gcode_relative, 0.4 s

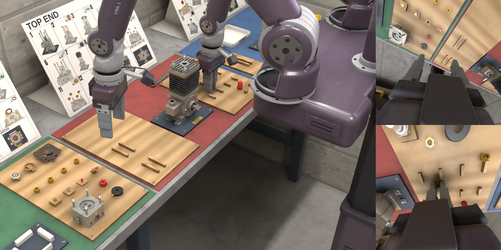R 454 -161 884, 0 0 -100, 0 -100 0, 12. L 422 317 1034, 0 0 -100, 34 -94 0, 68. Base. Camera -291 1036 1771, 46 -66 -59, -82 -58 2

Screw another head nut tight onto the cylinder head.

T1 G91 G1 X0.5 Y1.3 Z28.1 A0.0 B0.1 C10.1 S0.0
